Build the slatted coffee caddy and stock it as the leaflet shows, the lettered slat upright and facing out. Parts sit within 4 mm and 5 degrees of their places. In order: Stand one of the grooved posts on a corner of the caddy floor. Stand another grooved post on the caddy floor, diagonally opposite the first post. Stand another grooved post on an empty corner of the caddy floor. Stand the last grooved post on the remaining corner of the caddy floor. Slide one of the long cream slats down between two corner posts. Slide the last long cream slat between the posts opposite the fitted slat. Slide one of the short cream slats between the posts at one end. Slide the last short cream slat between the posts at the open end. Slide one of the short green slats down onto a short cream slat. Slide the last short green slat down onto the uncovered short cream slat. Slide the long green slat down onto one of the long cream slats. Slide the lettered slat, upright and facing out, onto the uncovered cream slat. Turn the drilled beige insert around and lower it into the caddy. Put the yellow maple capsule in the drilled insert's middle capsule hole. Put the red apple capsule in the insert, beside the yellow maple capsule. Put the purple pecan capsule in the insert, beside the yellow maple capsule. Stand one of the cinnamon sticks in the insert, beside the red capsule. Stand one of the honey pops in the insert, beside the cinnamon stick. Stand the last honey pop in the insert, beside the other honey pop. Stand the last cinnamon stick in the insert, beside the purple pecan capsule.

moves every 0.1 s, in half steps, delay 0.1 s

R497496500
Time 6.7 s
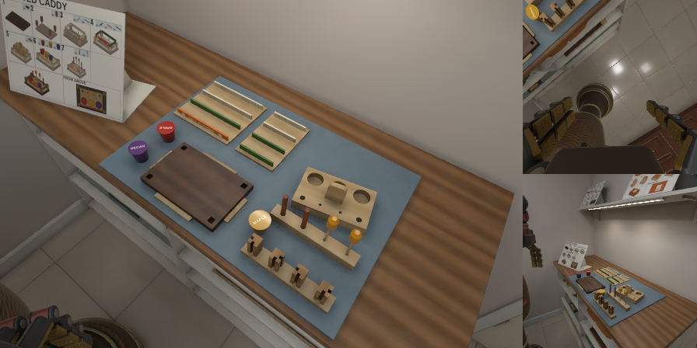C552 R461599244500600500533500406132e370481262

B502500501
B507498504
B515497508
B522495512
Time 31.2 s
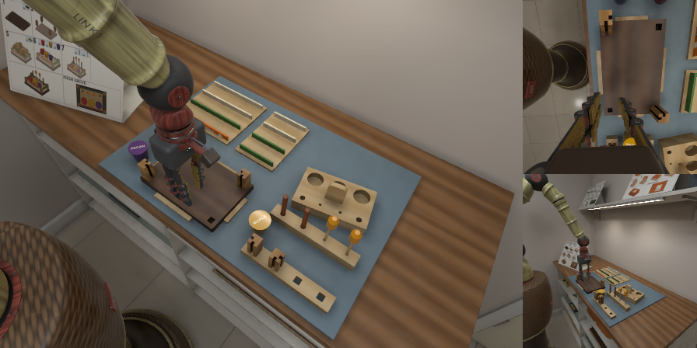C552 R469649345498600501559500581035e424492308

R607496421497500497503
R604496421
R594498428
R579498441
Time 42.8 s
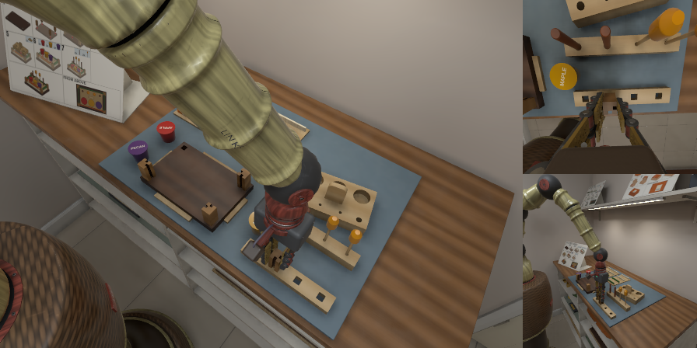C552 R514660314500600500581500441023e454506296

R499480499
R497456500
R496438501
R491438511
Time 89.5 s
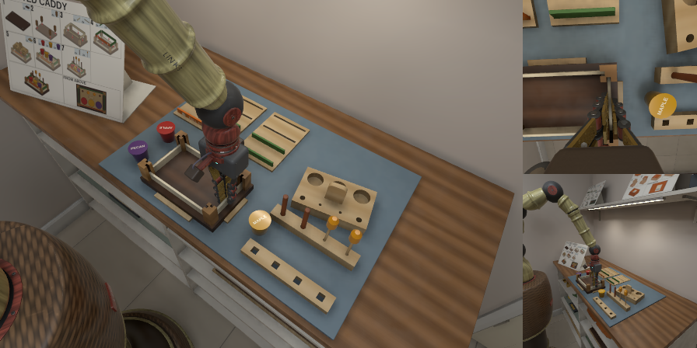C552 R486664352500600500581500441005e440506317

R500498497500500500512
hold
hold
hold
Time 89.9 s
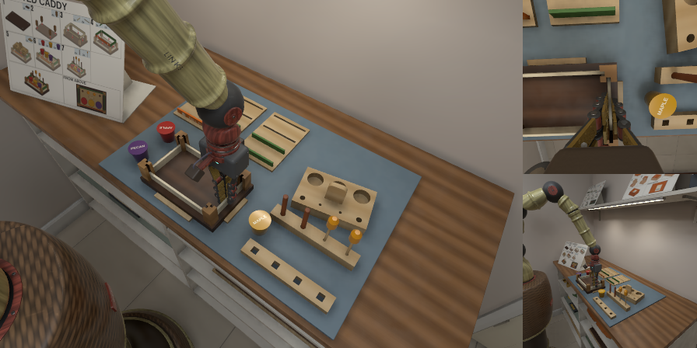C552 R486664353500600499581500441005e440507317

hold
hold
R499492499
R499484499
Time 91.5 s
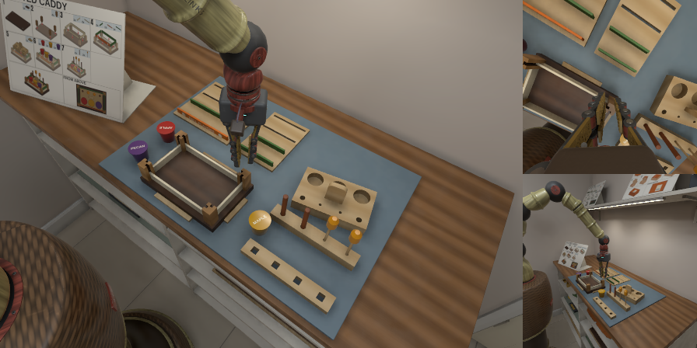C552 R496649373499600499600501500018e440506323

R530496564501440499500
R532496566501440499500
R532502566503440500500
R532514563503440500500
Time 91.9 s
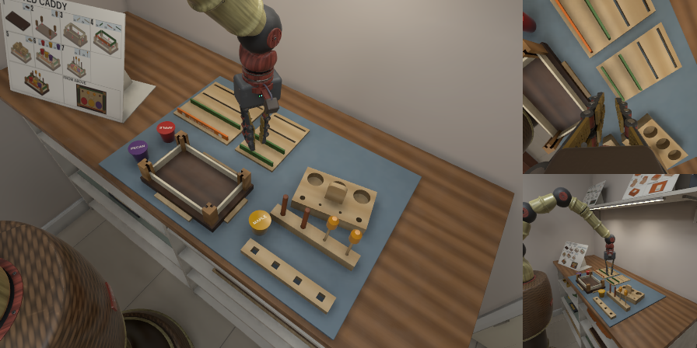C552 R503649388500600499590501544021e444512331

R528528555501446499500
R523540547501456499500
R514538531501470499500
R508526515501484499500
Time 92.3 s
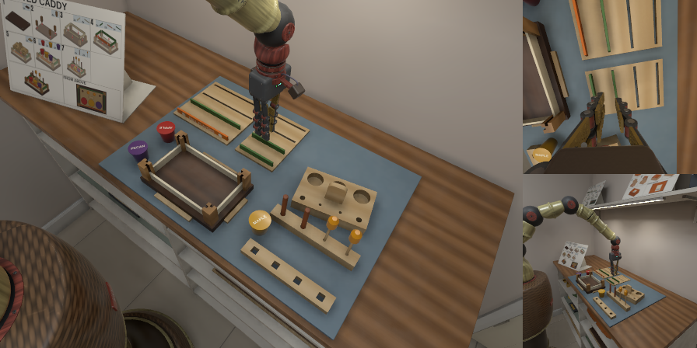C552 R509655401499600499565501576021e450523340

R503508503503492497500
R499500499
hold
hold
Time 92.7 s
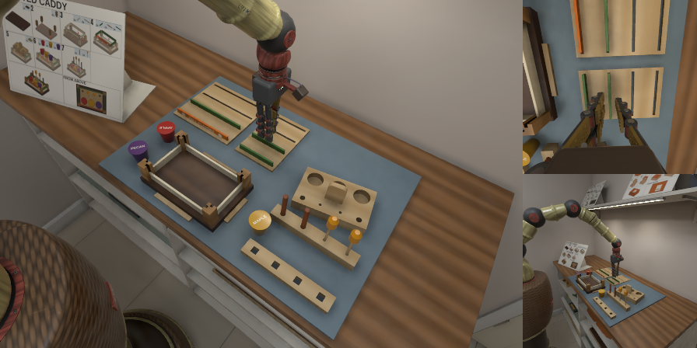C552 R510659403500600500559500581021e451526342

R500498497
hold
hold
R500496494
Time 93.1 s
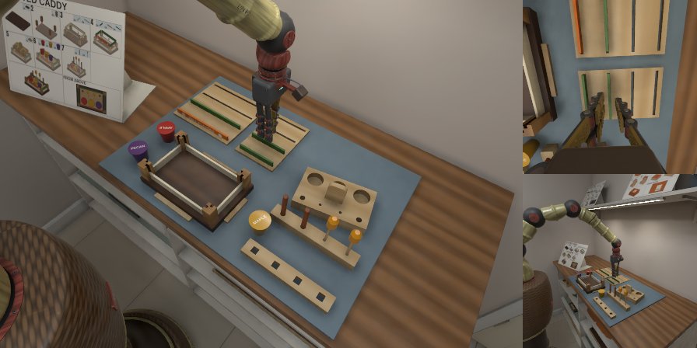C552 R510659403500600500559500581021e451526342

hold
hold
hold
R499504499
R497514497500502500500
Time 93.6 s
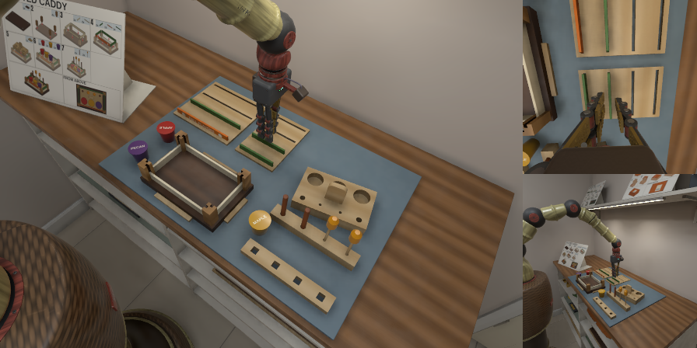C552 R511659403500600500559500581021e451526342

R497528497
R499536499
R499532496
R499520496501500501479
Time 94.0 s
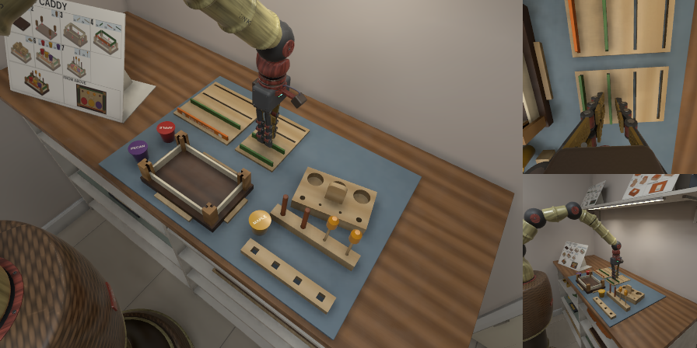C552 R510665403500600500560500580021e453530343

R500506497
hold
hold
hold
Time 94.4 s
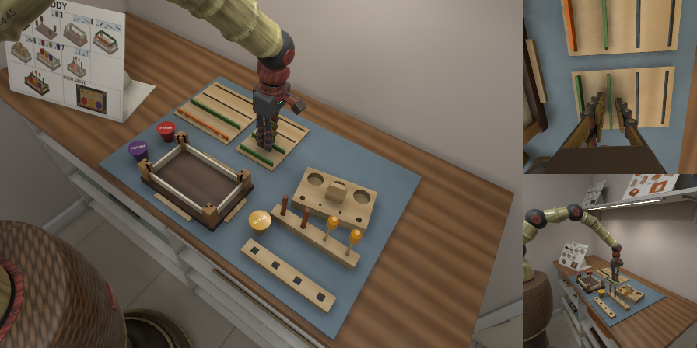C552 R511669403499600500560500580021e454532344

hold
hold
hold
hold
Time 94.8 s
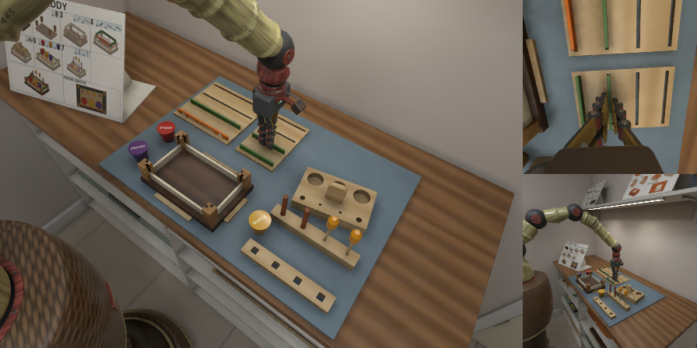C552 R510669403499600500559500580005e454532344

hold
R499494499
R499488499
R497478497
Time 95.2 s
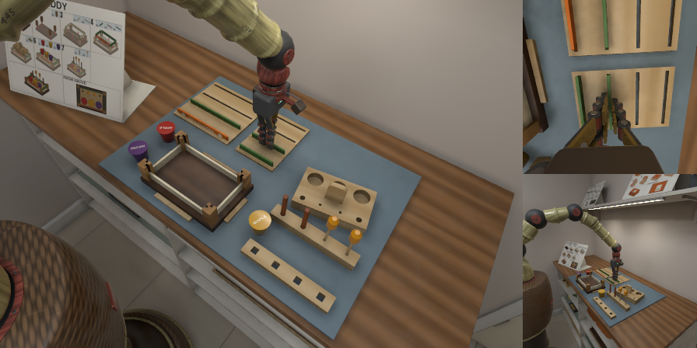C552 R510669403499600500559500580005e454532344

R496456496500502500500
R491434492500506500500
R475420490500516500500
R457422485500528500500
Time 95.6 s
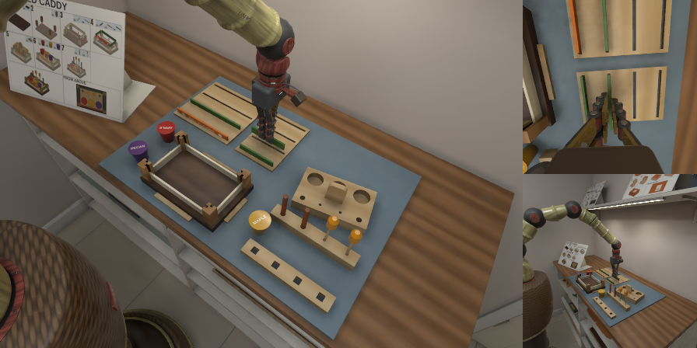C552 R510660403500600500561500579005e451526341

R439440479499540501500
R424464474499550501500
R418484474499554501500
R414494472499556501500
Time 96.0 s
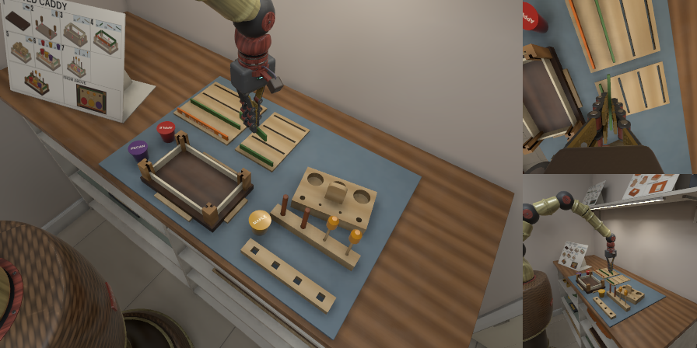C552 R497648399501600501581499559005e441514336

R414498472500558503500
R415496471500558503500
R415496471500558503500
R412496471499558501500
